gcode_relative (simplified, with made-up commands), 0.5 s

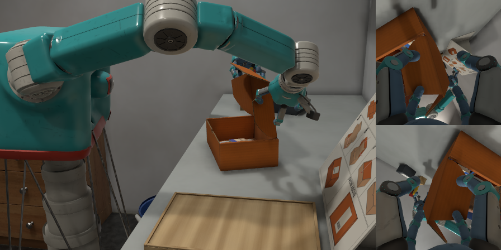R 605 -128 187, 0 80 -60, -97 15 21, 79, tips 0 -46 123, 46 0 123, 0 46 123, -47 0 124. L 591 186 190, 14 -79 -59, 92 32 -21, 80, tips 0 47 123, 46 0 123, 0 -47 123, -46 0 123. Base. Camera 354 -1105 447, 2 96 -30, 100 -3 -4

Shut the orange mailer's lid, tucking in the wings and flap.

T1 G91 G1 X-39.5 Y34.8 Z-13.5 A-3.4 B-2.1 C7.0 S80.2
T1 M100 (middle) 0.0 1.0 -0.2
T2 G91 G1 X-36.7 Y-46.6 Z-11.0 A4.0 B-1.0 C-8.0 S80.1
